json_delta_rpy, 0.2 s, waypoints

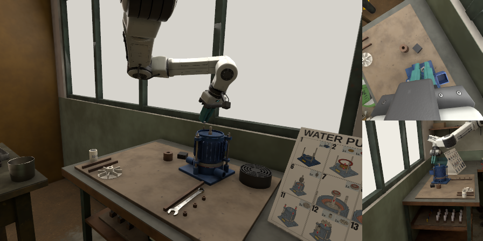R 690 193 221, 1 48 -88, 100 -3 0, 11. Base. Camera 114 -444 378, 57 80 -20, 82 -58 4

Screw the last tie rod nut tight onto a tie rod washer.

{"arm": {"position": {"x": 1.9, "y": 0.0, "z": -2.5}, "rotation": {"roll": -0.1, "pitch": -0.2, "yaw": -0.1}, "grip": 0.00}, "base": {"forward": -0.1, "left": 0.0, "turn_left": 0.0}}
